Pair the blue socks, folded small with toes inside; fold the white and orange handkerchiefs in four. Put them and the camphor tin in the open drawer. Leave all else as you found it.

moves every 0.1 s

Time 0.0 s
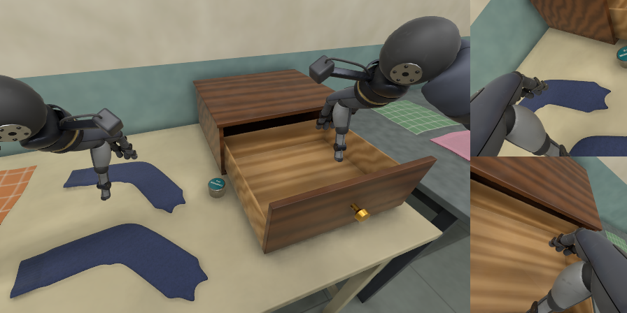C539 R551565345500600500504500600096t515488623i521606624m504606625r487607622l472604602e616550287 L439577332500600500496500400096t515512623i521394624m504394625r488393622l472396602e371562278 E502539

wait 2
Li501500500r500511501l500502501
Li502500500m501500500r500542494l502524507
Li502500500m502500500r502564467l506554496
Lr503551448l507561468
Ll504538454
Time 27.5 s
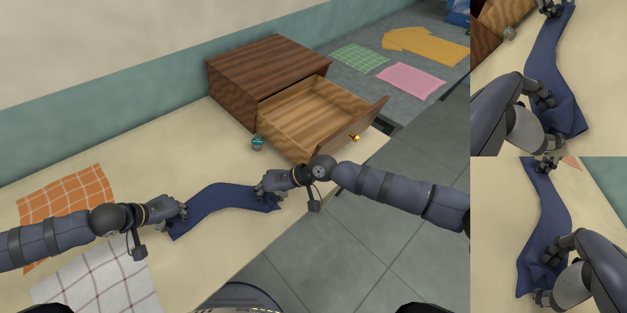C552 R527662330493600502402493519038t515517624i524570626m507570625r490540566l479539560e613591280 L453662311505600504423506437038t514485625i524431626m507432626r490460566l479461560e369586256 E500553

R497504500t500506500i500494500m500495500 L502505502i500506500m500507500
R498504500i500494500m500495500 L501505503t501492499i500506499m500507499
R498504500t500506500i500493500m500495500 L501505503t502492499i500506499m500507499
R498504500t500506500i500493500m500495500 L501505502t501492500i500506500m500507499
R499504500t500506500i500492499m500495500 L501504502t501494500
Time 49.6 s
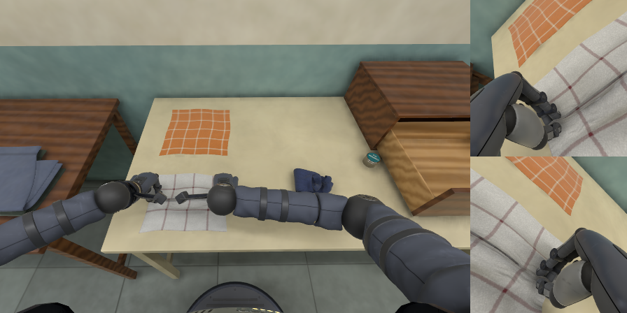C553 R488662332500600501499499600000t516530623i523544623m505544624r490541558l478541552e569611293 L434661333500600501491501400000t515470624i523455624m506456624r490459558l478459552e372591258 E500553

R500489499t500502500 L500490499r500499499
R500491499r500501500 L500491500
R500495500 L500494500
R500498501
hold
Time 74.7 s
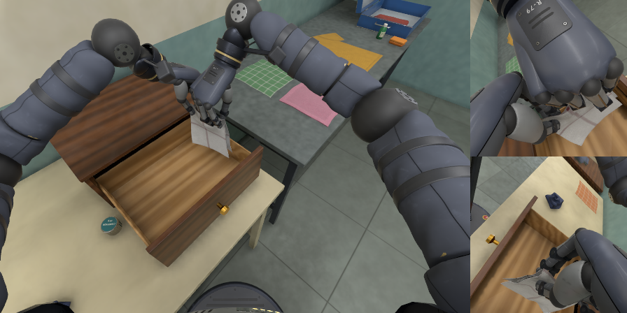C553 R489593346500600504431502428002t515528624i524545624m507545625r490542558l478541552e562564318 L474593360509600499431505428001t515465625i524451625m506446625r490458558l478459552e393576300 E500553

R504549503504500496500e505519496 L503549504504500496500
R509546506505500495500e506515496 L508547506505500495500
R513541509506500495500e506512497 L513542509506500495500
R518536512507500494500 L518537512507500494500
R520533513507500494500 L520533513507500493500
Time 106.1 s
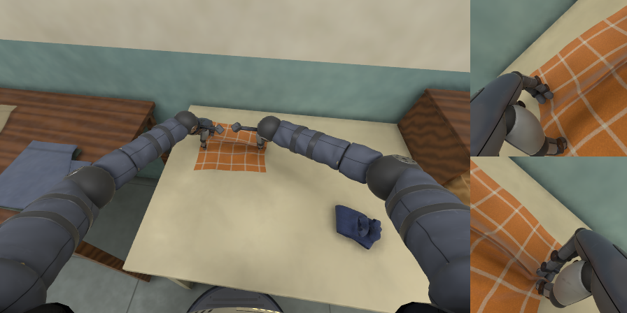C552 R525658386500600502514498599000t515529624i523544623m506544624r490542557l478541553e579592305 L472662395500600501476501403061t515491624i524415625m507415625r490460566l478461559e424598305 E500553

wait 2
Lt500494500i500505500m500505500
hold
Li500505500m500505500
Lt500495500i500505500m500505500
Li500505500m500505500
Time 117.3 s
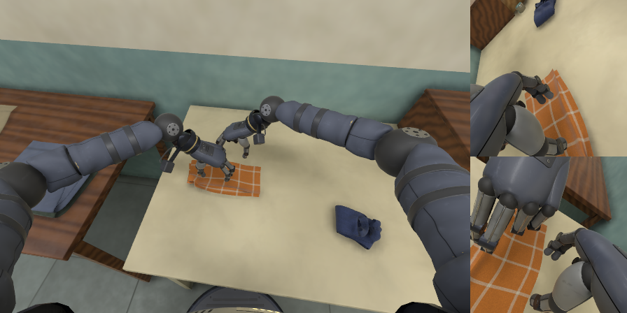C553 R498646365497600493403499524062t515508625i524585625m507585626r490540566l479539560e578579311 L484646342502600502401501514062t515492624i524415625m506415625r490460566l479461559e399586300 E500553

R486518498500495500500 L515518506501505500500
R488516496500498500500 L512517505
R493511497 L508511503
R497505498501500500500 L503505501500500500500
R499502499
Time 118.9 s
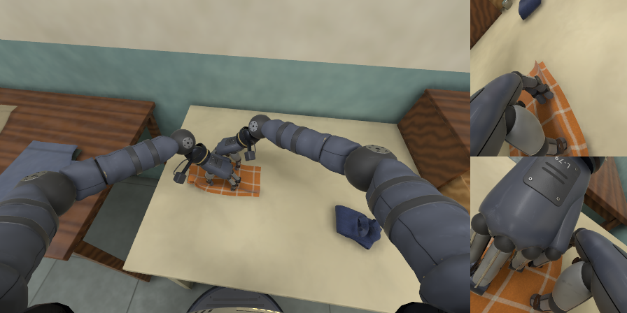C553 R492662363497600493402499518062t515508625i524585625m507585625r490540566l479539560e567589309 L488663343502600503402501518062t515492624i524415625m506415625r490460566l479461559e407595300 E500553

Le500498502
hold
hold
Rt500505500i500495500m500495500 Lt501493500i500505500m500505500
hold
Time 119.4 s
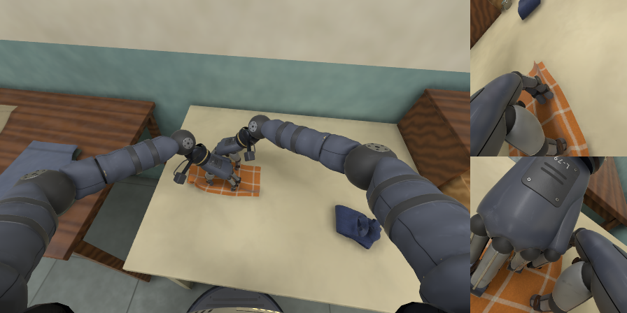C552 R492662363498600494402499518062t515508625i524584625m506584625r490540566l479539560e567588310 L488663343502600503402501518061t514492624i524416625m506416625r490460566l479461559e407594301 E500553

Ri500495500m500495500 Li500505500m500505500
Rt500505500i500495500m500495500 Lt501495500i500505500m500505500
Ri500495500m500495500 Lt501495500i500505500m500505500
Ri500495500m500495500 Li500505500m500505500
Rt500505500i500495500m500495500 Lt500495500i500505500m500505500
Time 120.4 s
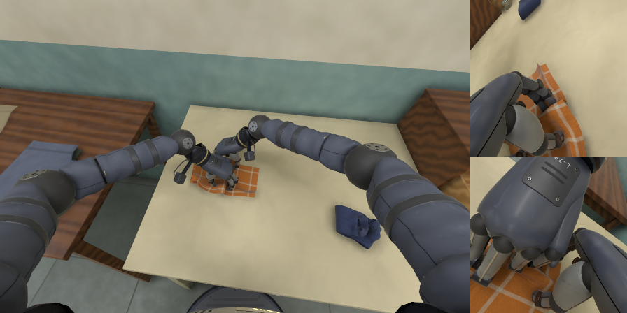C552 R492662363498600494402499518040t515514625i524568625m507570625r490540566l479539560e567588310 L488662343502600503402501518036t515482624i524429625m506432625r490460566l479461559e407594301 E500553

Rt500506500i500495500m500496500 Lt500496500i500505500m500505500
Rt500506500i500495500m500496500 Lt500496500i500505500m500505500
Rt500507500i500495500m500496500 Lt500496500i500506500m500505500
Rt500507500i500495500m500496500 Lt500495500i500506500m500505500
Rt500507500i500495500m500496500 Li500506500m500505500
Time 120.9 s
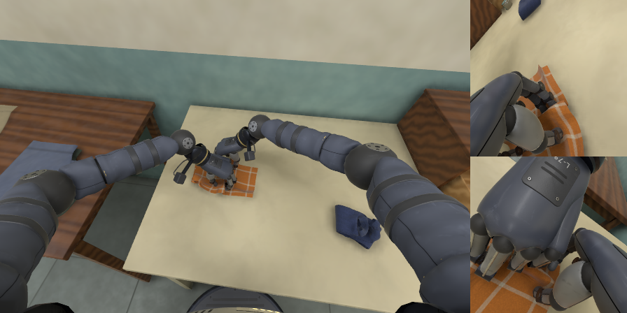C552 R492662363498600494402499518027t515520625i524560625m507564625r490540566l479539560e567588310 L488662343502600503402501518024t514477624i524436626m506440625r490460566l479461559e407594301 E500553

Rt500507500i500495500m500495500 Lt501495500i500506500m500505500
Rt500508499i500495500m500495500 Lt501495500i500506500m500505500
Rt500508499i500495500m500495500 Lt500495500i500506500m500505500
Rt500507500i500494500m500495500 Lt500495500i499507500m500506500
Rt500505500i500494499m500495500 Lt500495500i499507500m500506500
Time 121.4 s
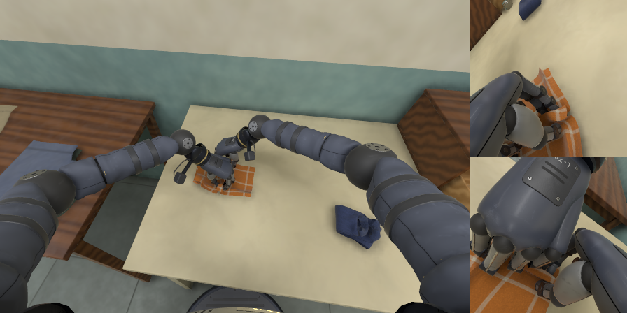C552 R492662363498600494402499518011t515529624i524553626m507556625r490540566l479539560e567588310 L489662343502600503402502518010t515470624i524444626m506447626r490460566l479461559e407594301 E500553

Rt500505500i500494498m500495500 Lt500495500i500507499m500506500
Rt500507500i500496499m500495500 Lt500494500i500508498
Rm500495500 Lt500494500m500503499
Rt499507499m500495500 Lt501496499i499502499
Rm500499500 Lt501492498i498503499m499505498r500500499
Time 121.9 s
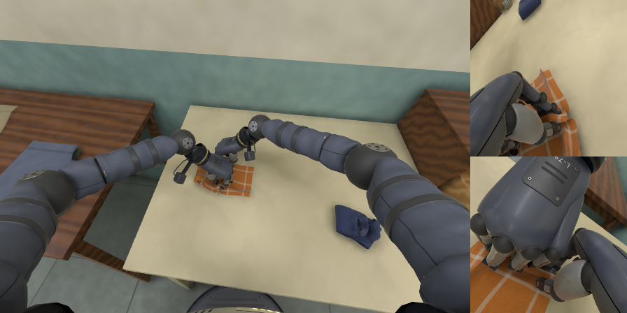C552 R492662363498600494402499518001t516533625i525549625m507549625r490540566l479539560e567588310 L488662343502600503402501518001t514467625i524452625m507451626r490460566l479461559e407594301 E500553

Rt500510497i498496498m499497498r500500498l500500499 Lt501489497i498504498m499506497r500500497l500500497
Rt500512497i498495498m499497498r500500497l500500497
Lr500500497l501500497
Rr500500497l501500497 Lr500500497l501499497
Rr500500497l501501498 Li499504499
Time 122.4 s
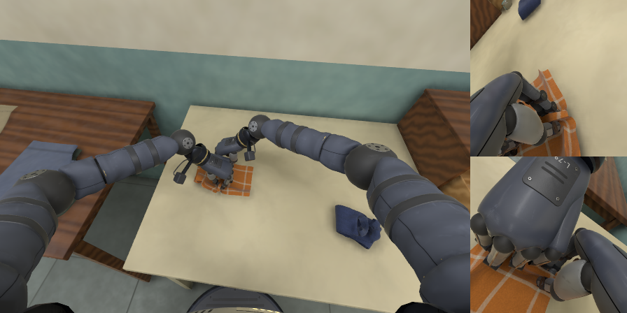C552 R492662363498600494402499518000t516534625i524549625m506549625r490540563l479539557e567588310 L488662343502600503402501518000t514467625i523452625m506452626r490460562l479461556e407594301 E500553

Rr500500497l501501498 Lr500500497l500500498
Rr500500497l500500498 Ll500499498
Rl500500498 Lr500499498
Rr500501498
Rl500501499 Lr500499499l500499499
Rl500501499 Lr500499499
R501502500r499501499 L500502500
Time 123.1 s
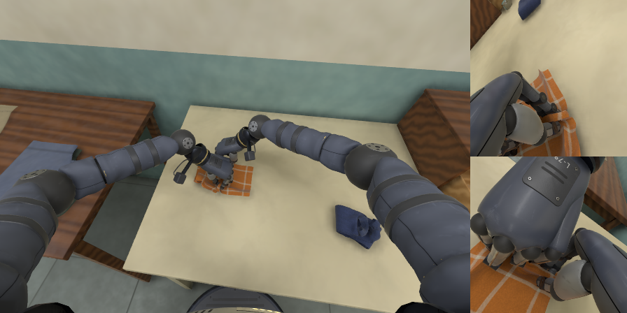C552 R492662363498600493402499518000t516534625i524549625m506549625r491541558l479541553e567588310 L488662343502600503402501518000t514467625i524452625m506452626r490459558l478459552e407594301 E500553

R501500500 L500500500r499499499
R501497501r499501499 L500497500
R500492500r500501499 L500491500
R500487500 L500487500
R500488500 L500488500
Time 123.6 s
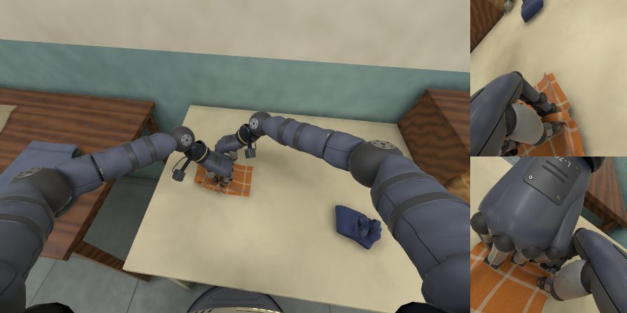C553 R492658363498600493402499518000t516534625i524549625m506550625r490542557l478541552e569587310 L488658343502600503402501518000t514467625i524452625m506453626r490458557l478459552e406592300 E500553

R500492500 L500492500
R500496500 L500496500
hold
hold
R501499500 L500499500
R501492500 L500492500
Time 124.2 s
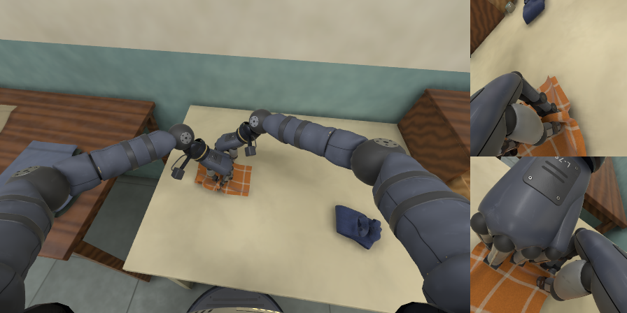C553 R492657363498600493402499518000t516534625i524549625m506550625r490542557l478541552e570585311 L488657343502600503402501518000t514467625i524452625m506453626r490458557l478459552e405591301 E500553

R500483500 L500483500
R500468500 L500468500
R500455499e513475507 L500456499
R500447500e513470507 L500448499e490475507
R500446499e511470506 L501445499499499500500
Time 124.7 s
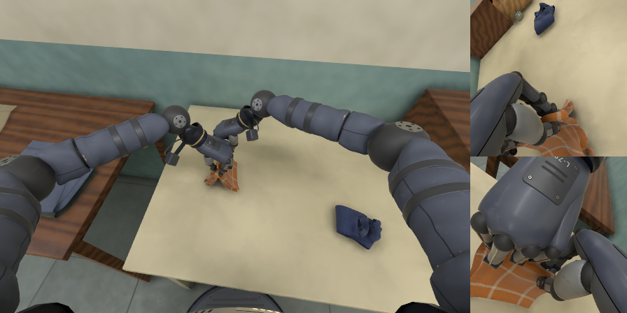C553 R492638363498600494402499518000t516534625i524549625m506550625r490542557l478541552e576575313 L488638343502600503402501518000t514467625i524452625m506453626r490458557l478459552e401583303 E500553

R502446498499497500500e508472505 L504445498499497500500
R504447497500493500500e506475504 L509447496500494500500
R506448495500489500500e504478503 L514449494500489500500
R508448493500486500500e502478503 L518449493500486500500
R509449492499484500500e499477503 L520449492500484500500
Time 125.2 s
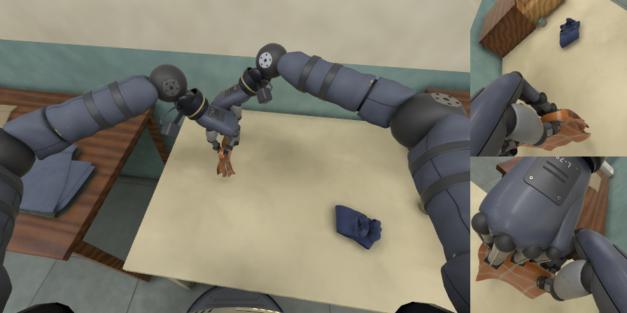C553 R495609361499600494400499503000t516534625i524549625m506550625r490542557l478541552e579561315 L494609341501600503400501503000t514467625i524452625m506453626r490458557l478459552e400570307 E500553

R509450492499484500500e498478502 L521450492499484500500
R509451492500484500500e495479503 L520451492499485500500
R508455492500485500500e495480503 L518455493500486500500
R506466494499489500500 L514466495500489500500
R504479496499493500500 L509479497500492500500
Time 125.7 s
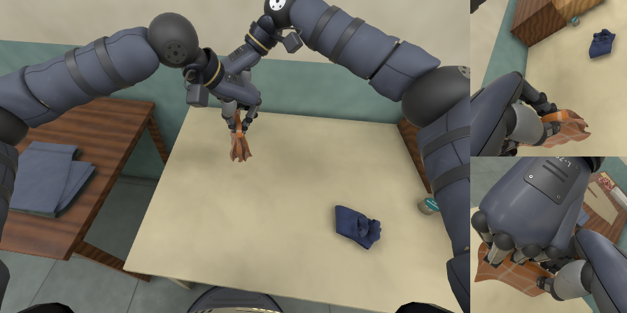C552 R499585357500600493403498476000t516534625i524549625m506550625r490542557l478541552e577551316 L504585337500600503403501477000t514467625i524452625m506453626r490458557l478459552e405556312 E500553

R502490499 L504490499
R500498500
hold
hold
hold
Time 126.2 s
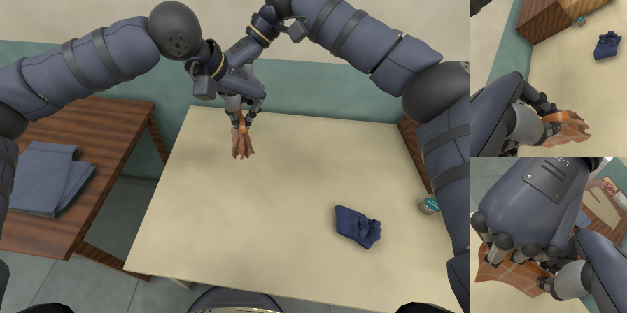C553 R500582356500600493404498473000t516534625i524549625m506550625r490542557l478541552e577550316 L505582337500600503404501473000t514467625i524452625m506453626r490458557l478459552e406554312 E500553

hold
hold
hold
B500500499
B497500494
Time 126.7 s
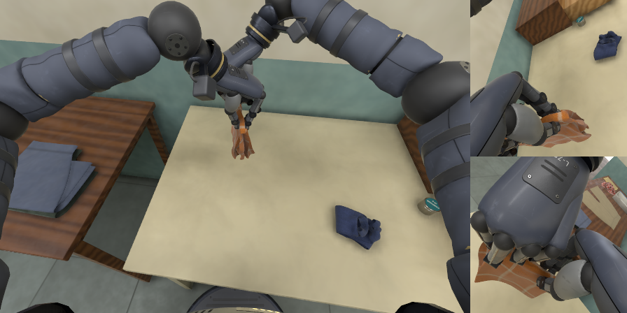C553 R499583356500600493404498473000t516534625i524549625m506550625r490542557l478541552e577550316 L505583337500600503404501473000t514467625i524452625m506453626r490458557l478459552e406554312 E500553

B491500485
B485500474
R502498497 B480501463
L503498497 B475501454
R503499498 B470501447
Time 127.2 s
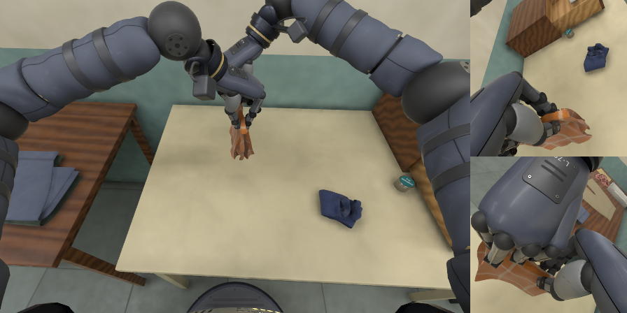C553 R500583356500600492404498473000t516534625i524549625m506550625r490542557l478541552e577550316 L505583337500600503404501474000t514467625i524452625m506453626r490458557l478459552e406554312 E500553

B466502440
B463502432
B460503428
L501500498 B458503425
B456503423
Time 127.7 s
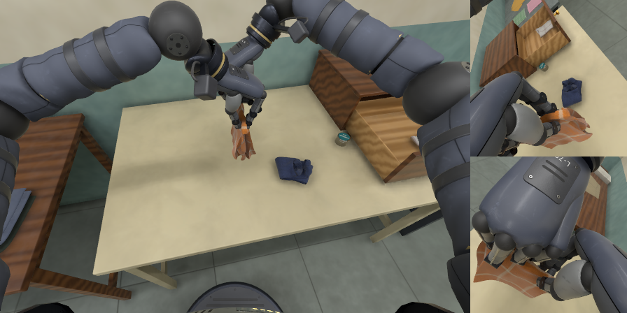C553 R500583356500600493404498473000t516534625i524549625m506550625r490542557l478541552e577550316 L505583337500600503404501473000t514467625i524452625m506453626r490458557l478459552e406554312 E500553

R500499499 B455503422
B455503421
L499499499 B457503422
B458503425
B460503429
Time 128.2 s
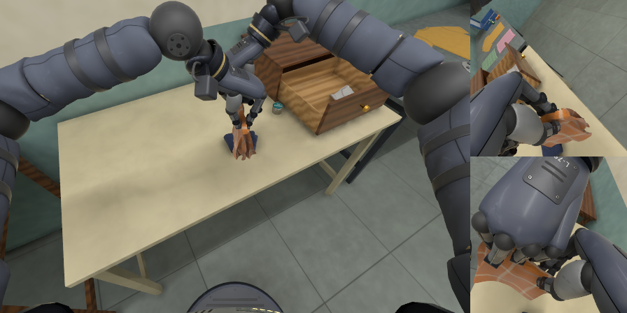C553 R500582356500600493404498473000t515534625i524549625m506550625r490542557l478541552e577550316 L505582337500600503404501474000t514467625i524452625m506453626r490458557l478459552e406554313 E500553

B464503435
R498500500 B468502443
B471502451
R497501501500500499500 B476502459
L498500501 B481501467
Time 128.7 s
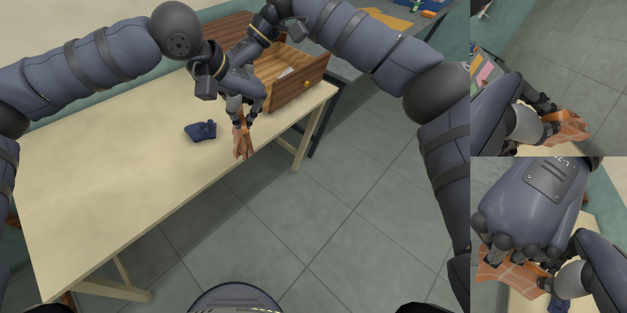C552 R500582356501600493404499474000t515534625i524549625m506550625r490542557l478541552e577550316 L505582337500600503404501473000t514467625i524452625m506453626r490458557l478459552e406554313 E500553

L498500501 B487501478
B492501487
R497501502 B499501494
B505501494
L499501502 B512501487
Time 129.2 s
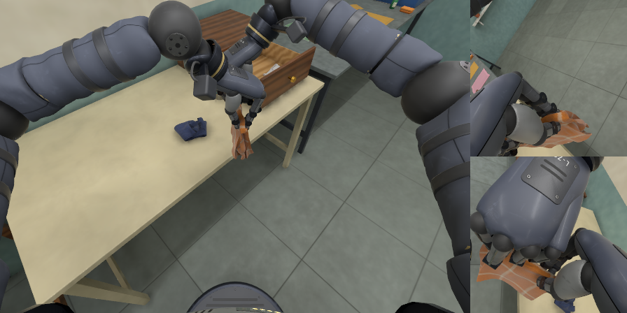C552 R499582356501600493404499474000t515534625i524549625m506550625r490542557l478541552e577550317 L505582337500600504404501473000t514467625i524452625m506453626r490458557l478459552e406554313 E500553

B518500478
R503500502 B525500470
B531500463
L502501501 B537499457
B543498450
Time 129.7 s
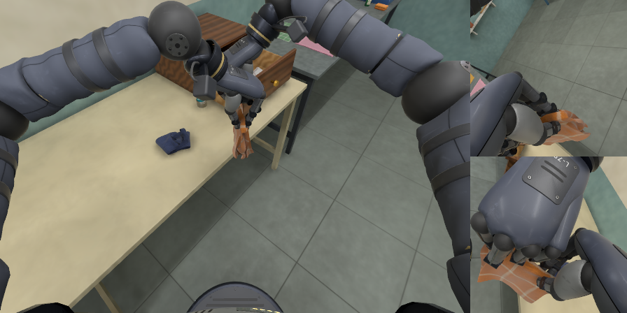C552 R500582356501600493404499474000t515534625i524549625m506550625r490542557l478541552e577550317 L505582337500600503404501473000t514467625i524452625m506453626r490458557l478459552e406554313 E500553

R501501501 B548498446
B552497443
B556497438
B560496434
R502500500 B564495431
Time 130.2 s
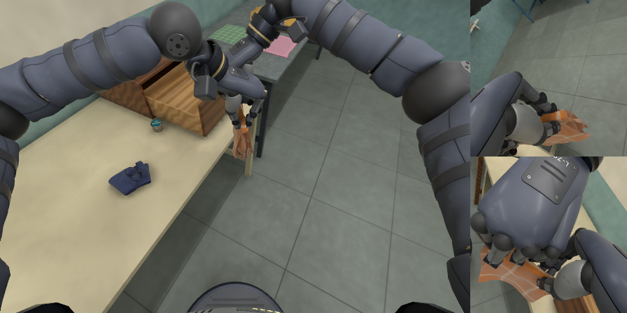C552 R500582356501600493404499474000t515535625i524549625m506550625r490542557l478541552e578550316 L505582337500600503404501473000t515467625i524452625m506453626r490458557l478459552e407554313 E500553

L502500501 B566495429
B568495430
B568495430
B569494429
B569494430
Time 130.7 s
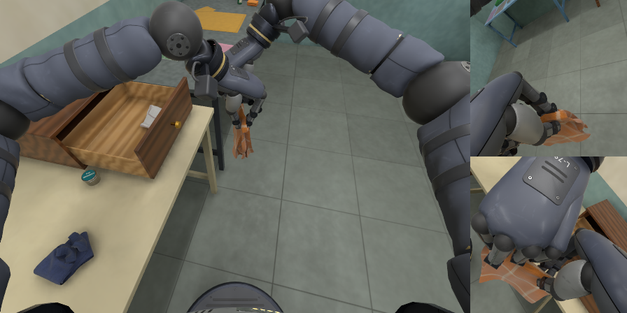C553 R500583356501600493404499474000t515535625i524549625m506550625r490542557l478541552e578550316 L505583337500600503404501474000t515467625i524452625m506453626r490458557l478459552e407554313 E500553

B568495433
B566495436
B564495436
B561495439
R501499499 B557496444
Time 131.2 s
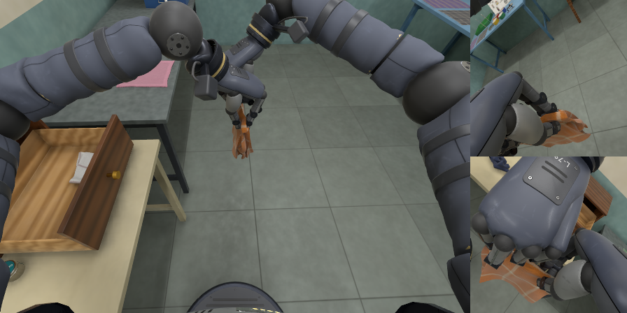C553 R500583356501600493404499474000t515535625i524549625m506550625r490542557l478541552e578550316 L505583337500600503404501474000t515467625i524452625m506453626r490458557l478459552e407554312 E500553

B553496448
B549497452
L499499498 B544497457
R499499498 B538498463
B533498469
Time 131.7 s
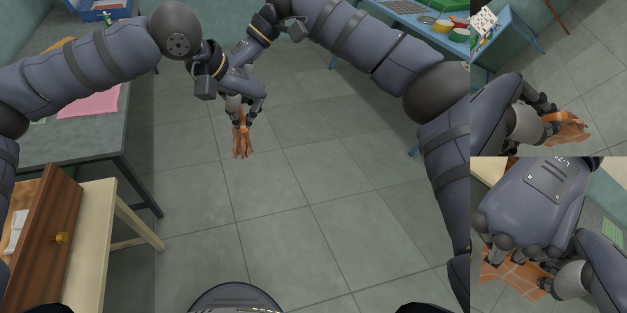C553 R500583356501600492404499474000t515535625i524549625m506550625r490542557l478541552e577550315 L505583337500600503404501474000t515467625i524452625m506453626r490458557l478459552e406554312 E500553

B527498476
B520499482
R499499498 L498499498 B513499490
B506499495
B501499500
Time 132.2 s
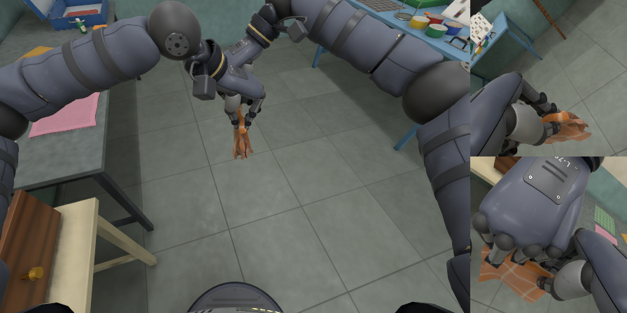C553 R500583356501600492404499474000t515535625i524549625m506550625r490542557l478541552e577550315 L505583337500600503404501473000t515467625i524452625m506453626r490458557l478459552e406554312 E500553

B500499505
R500499499 B502499511
B503499519
L500501502 B504499527
R498501501 B504499534
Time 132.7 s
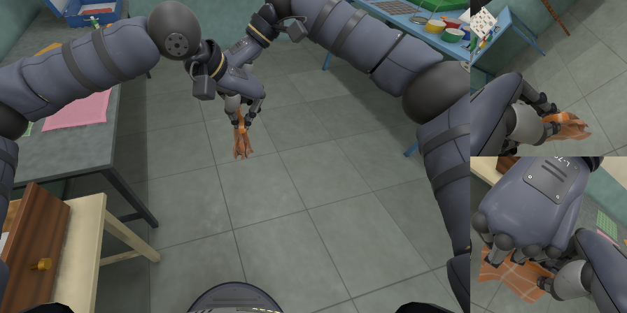C553 R499583356501600493404499474000t515535625i524549625m506550625r490542557l478541552e577550316 L505583337500600503404501473000t515467625i524452625m506453626r490458557l478459552e406554312 E500553

R497500499 L498500499 B505499541
B506499547
B507499552
R500500501500499500500 B508499558
B509499564
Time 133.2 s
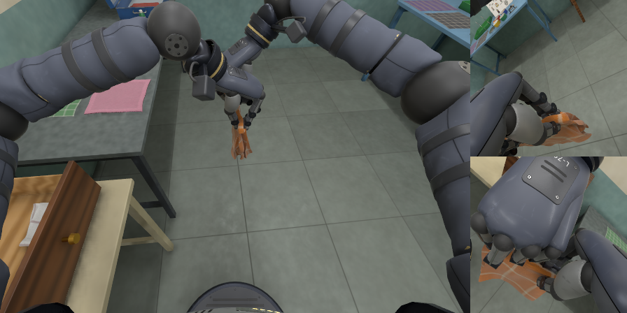C553 R499583356501600493404499473000t515535625i524549625m506550625r490542557l478541552e576550316 L505583337500600503404501473000t515467625i524452625m506453626r490458557l478459552e406554312 E500553

B510499570
R498499499 L498499499 B510500575
B510500579
L499499499500499500500 B511500582
B511500584
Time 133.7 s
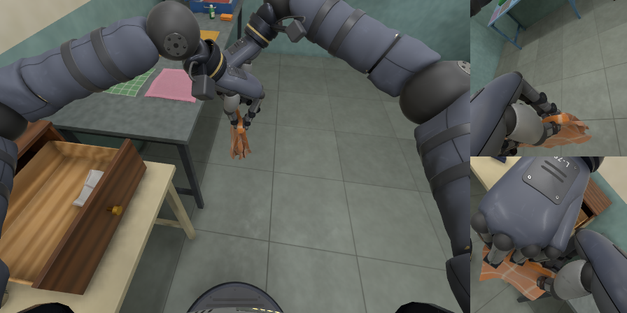C553 R499582356501600493404499473000t515535625i524549625m506550625r490542557l478541552e576550316 L504582337500600503404501473000t514467625i524452625m506453626r490458557l478459552e406554312 E500553

L500500500 B512500587
B512500589
B512500590
B512500591
B513500591
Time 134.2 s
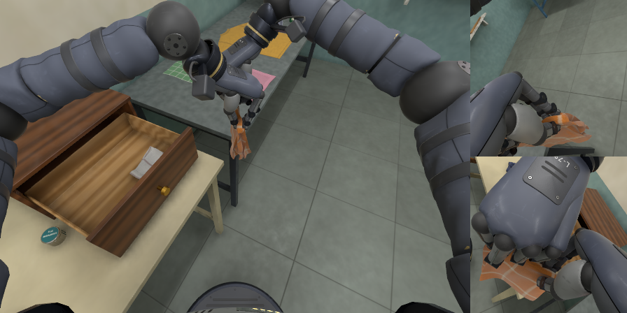C553 R499582356501600493404499473000t515535625i524549625m506550625r490542557l478541552e576550316 L504583337500600503404501473000t514467625i524452625m506453626r490458557l478459552e406554312 E500553

B513500591
R500500500 B512500590
B511500588
B511500585
B511500581
